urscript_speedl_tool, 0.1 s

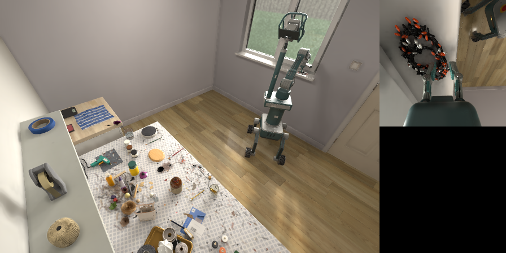R 1466 1004 2261, 0 100 0, -79 0 -61, 26. Base. Camera 1210, 0 65 76, 100 0 0

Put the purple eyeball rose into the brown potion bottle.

speedl(in_tool([-0.017, 0.009, -0.145, -0.01, 0.00, 0.04]), a=5)
rq_move(160)
set_base([0.000, 0.000, 0.00])
